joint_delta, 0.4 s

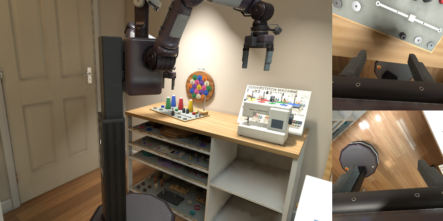R joints -2 143 5 96 -84 53 103, 399 -433 1200, 0 0 -100, 0 -100 0, 110. L joints -13 126 -2 113 -59 25 -23, 397 426 981, 0 0 -100, 54 -84 0, 77. Torso joints 716. Base. Camera -310 -1153 1251, 39 88 -25, 92 -40 3

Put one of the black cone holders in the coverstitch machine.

R501500500501500500500500 L286493595482595406567458 B500500500
